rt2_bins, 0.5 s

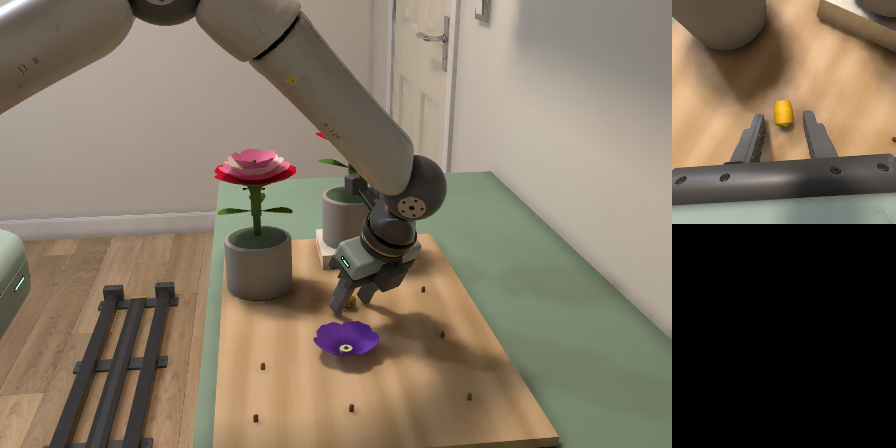R 580 112 810, -27 42 -87, 85 53 0, 40. Base. Camera 455 -760 1275, 11 92 -37, 99 -12 0

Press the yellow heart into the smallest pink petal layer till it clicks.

0 128 128 127 128 128 128 254 128 128 128
